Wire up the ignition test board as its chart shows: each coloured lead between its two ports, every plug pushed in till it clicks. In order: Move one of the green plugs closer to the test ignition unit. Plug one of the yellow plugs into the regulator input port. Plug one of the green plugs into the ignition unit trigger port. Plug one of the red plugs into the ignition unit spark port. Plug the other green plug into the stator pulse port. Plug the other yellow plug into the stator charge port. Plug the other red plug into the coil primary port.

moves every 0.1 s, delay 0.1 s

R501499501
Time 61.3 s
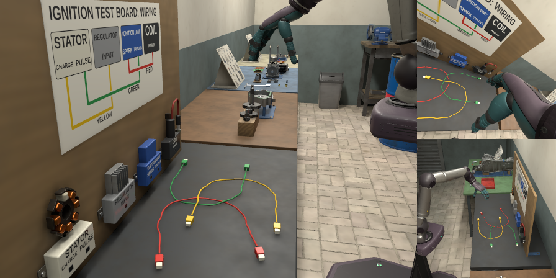C519 R544533504500600500415500552096t515488623i521606624m504606625r487607622l472604602e636466549

Rm500498500
Ri498500500m500481499r500489501l500498501
Ri496500500m500456485r500458494l502476507
Ri495500500m502444462r502436467l506446496
Rm502457456r503448447l507438468
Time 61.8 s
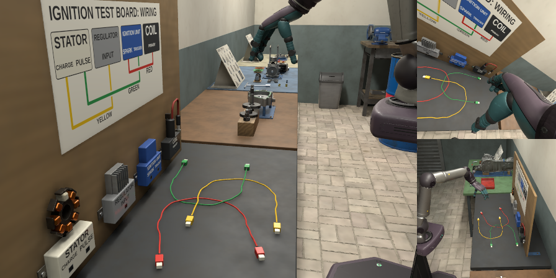C519 R544533504500600500415500553081t515488623i518606624m504563610r488564615l474579609e636466549

Ri498500500m502481468r502475456l504461454
Rl502488462
Rm500499494
Rm500500495r500501495l501500494
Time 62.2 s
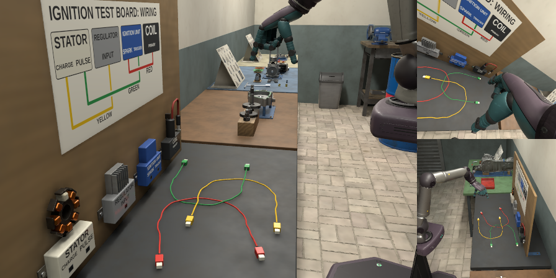C519 R544533504500600500415500553072t515488623i516605624m506544579r490539571l478539563e636466549

Rl500500498 B500503502
B500510506
R501500499 B499520511
B499530516
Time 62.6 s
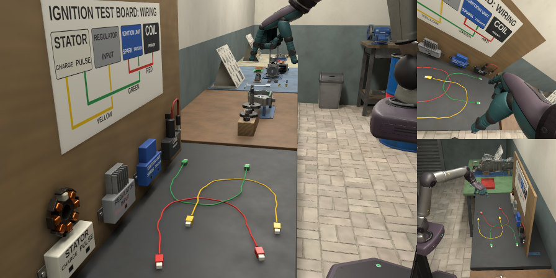C519 R543532501500600500414500552072t515488623i516605624m506544574r490540567l478539560e635466547

B498540522
B497548527
B497554530
B497559532
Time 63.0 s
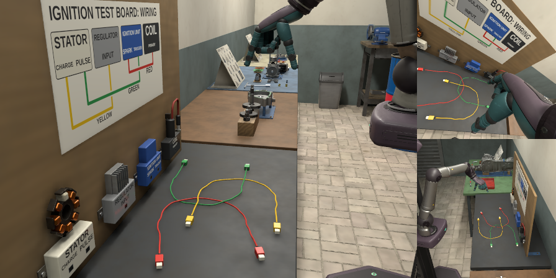C519 R538533475500600500411500545072t515488623i516605624m506544574r490540567l478539560e627466530

B496562535
B496564536
B496565536
B496563535
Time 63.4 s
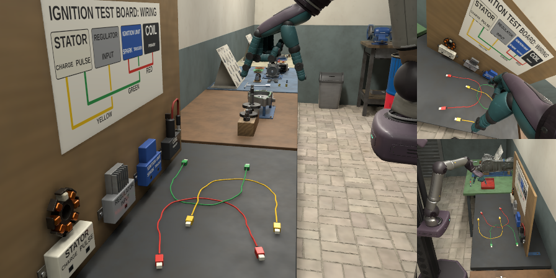C519 R533533437500600500407500536072t515488623i516605624m506544574r490540567l478539560e616466502

B496560533
B497555531
B498549527
B498541523
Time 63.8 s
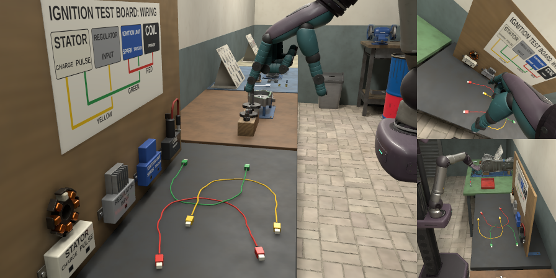C519 R533533401500600500404500527072t515488623i516605624m506544574r490540567l478539560e609466473

B498532518
B499522513
B500512507
hold
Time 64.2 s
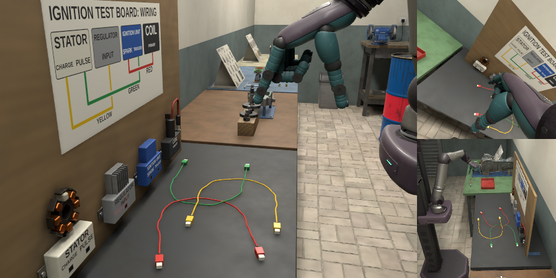C519 R534533383500600500402500522072t515488623i516605624m506544574r490540567l478539560e607466456

R501499502
hold
hold
hold
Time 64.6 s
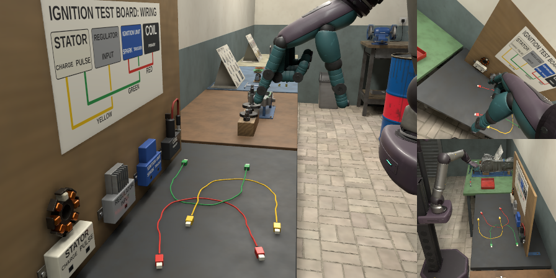C519 R534533384500600500402500522072t515488623i516605624m506544574r490540567l478539560e606466456

hold
hold
R500499507502497500500t500504501i499496501
R497500514503494499500t500512501i499489501
R494505527506490499500t500511501i500489501
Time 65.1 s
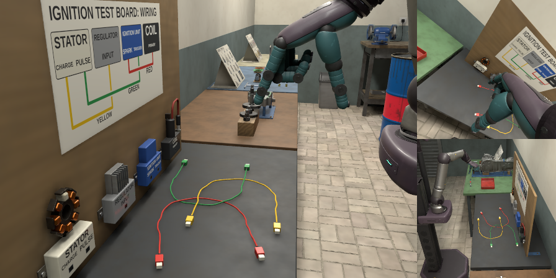C519 R533533384500600501402500521068t515490624i515603625m506544574r490540567l478539560e607466456

R490512539507487499500t500513500i500487500
R487520552509485500500t500512500i500487500
R485526560510483500500t500513500i500487500
R485530565511482500500t500514500i500487500
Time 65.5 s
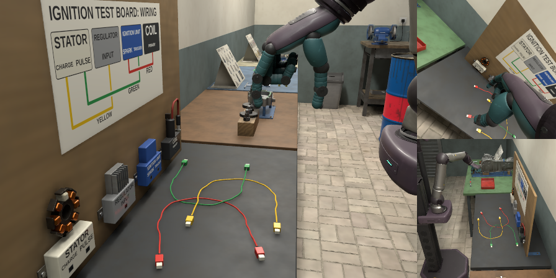C519 R531536394501600508400500509047t515504624i515588625m506544574r490540567l478539560e610464460

R485532566511482500500t500512500i500488500
R485534567511483501500t500510500i500488500
R485534567510483502500t500509500i500488500
R485535567510483502500t500509500i501488500
